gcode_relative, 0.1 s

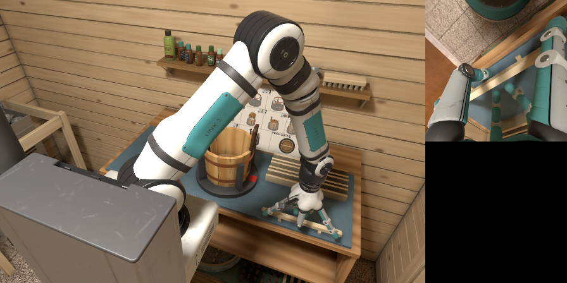R 395 -307 46, 0 0 -100, 100 -1 0, 37, tips 0 -27 146, 110 -36 132, 15 21 146, -16 22 146, -110 -36 132. Base. Camera -260 -272 819, 73 31 -61, 38 -92 -1

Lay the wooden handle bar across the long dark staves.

G91 G1 X-0.3 Y0.0 Z-3.2 A0.0 B0.0 C0.0 S23.9
M100 (thumb) 0.0 6.1 -2.2
M100 (index) -3.6 1.4 2.6
M100 (middle) -3.4 -4.1 -2.1
M100 (ring) 3.4 -4.0 -2.1
M100 (little) 3.2 1.3 3.2
